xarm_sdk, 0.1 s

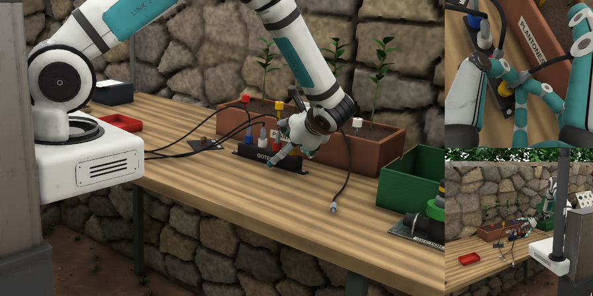R 661 -59 81, 44 73 -52, 59 -68 -43, 10, tips 0 -14 133, 89 -29 145, 10 8 132, -4 12 133, -89 -29 145. Base. Camera -331 -832 476, 65 69 -33, 73 -68 4
arm.set_servo_cartesian([661.3, -59.0, 81.0, -140.3, -47.0, 9.9])
arm.set_gripper_position(52)
arm.move_thumb(0.0, -13.9, 133.4)
arm.move_index(89.3, -29.3, 144.7)
arm.move_middle(9.6, 8.0, 132.1)
arm.move_ring(-3.8, 11.6, 132.8)
arm.move_little(-89.4, -29.2, 144.9)
base.move(0.0, 0.0, 0.0)

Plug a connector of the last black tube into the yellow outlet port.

arm.set_servo_cartesian([654.6, -60.5, 80.0, -140.4, -47.0, 10.0])
arm.set_gripper_position(0)
arm.move_thumb(-0.5, -3.6, 126.2)
arm.move_index(89.3, -29.4, 144.7)
arm.move_middle(7.1, -1.9, 124.6)
arm.move_ring(-3.4, 6.1, 129.2)
arm.move_little(-89.4, -29.4, 144.9)
base.move(-0.1, -0.1, 0.0)
